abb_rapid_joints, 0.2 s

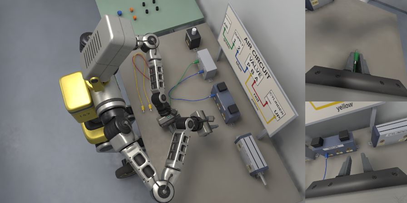R joints 45 73 -52 130 -146 66 63, 480 -286 138, 76 -2 -64, -2 -100 0, 30. L joints 72 -2 -110 96 -155 30 56, 312 -241 19, 15 -80 -59, -98 -19 0, 14. Torso joints 424. Base. Camera 102 -599 1364, 11 39 -91, 94 -35 -4
T_ROB_R: MoveAbsJ [44.5,72.6,-52.4,130.3,-146.5,65.7,62.7], vmax, fine, tool0;
T_ROB_R: g_MoveTo 29.6;
T_ROB_L: MoveAbsJ [72.4,-1.9,-110.5,96.5,-155.4,29.7,56.3], vmax, fine, tool0;
T_ROB_L: g_MoveTo 13.6;
Set_torso [424.0];
Set_base [0.0,0.0,0.0];

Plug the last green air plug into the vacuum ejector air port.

T_ROB_R: MoveAbsJ [44.6,72.5,-52.4,130.3,-146.5,65.7,62.7], vmax, fine, tool0;
T_ROB_L: MoveAbsJ [75.2,0.6,-107.4,102.6,-153.7,35.2,58.0], vmax, fine, tool0;
T_ROB_L: g_MoveTo 0.0;
